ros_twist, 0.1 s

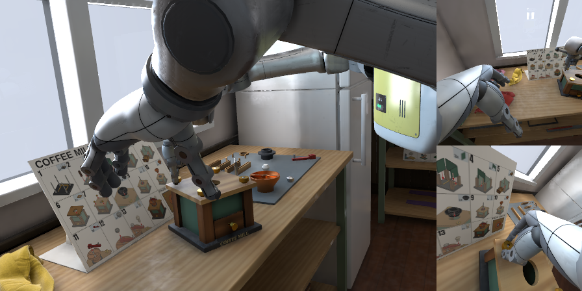R 641 -176 158, 0 -1 -100, -1 -100 1, 10, tips 15 31 134, 16 68 135, 7 48 68, -11 47 60. L 582 419 342, -9 -50 -86, -94 33 -10, 104, tips 9 10 133, 25 -112 135, 6 -113 135, -11 -113 131. Base. Camera 514 845 473, 0 -97 -23, -100 2 -8

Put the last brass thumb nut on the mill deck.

right_twist: {linear: {x: -0.003, y: 0.001, z: -0.001}, angular: {x: 0.01, y: 0.04, z: 0.17}}
right_gripper: {position: 0.010}
right_thumb: {thumb_x: 0.000, thumb_y: -0.040, thumb_z: 0.010}
right_index: {index_x: -0.005, index_y: 0.041, index_z: 0.010}
right_middle: {middle_x: 0.000, middle_y: 0.000, middle_z: 0.000}
right_ring: {ring_x: 0.000, ring_y: 0.000, ring_z: 0.000}
left_twist: {linear: {x: 0.001, y: 0.003, z: -0.002}, angular: {x: 0.00, y: 0.00, z: 0.00}}
left_gripper: {position: 0.104}
left_thumb: {thumb_x: 0.000, thumb_y: 0.000, thumb_z: 0.000}
left_index: {index_x: 0.000, index_y: 0.000, index_z: 0.000}
left_middle: {middle_x: 0.000, middle_y: 0.000, middle_z: 0.000}
left_ring: {ring_x: 0.000, ring_y: 0.000, ring_z: 0.000}
cmd_vel: {linear: {x: 0.000, y: 0.000}, angular: {z: 0.00}}
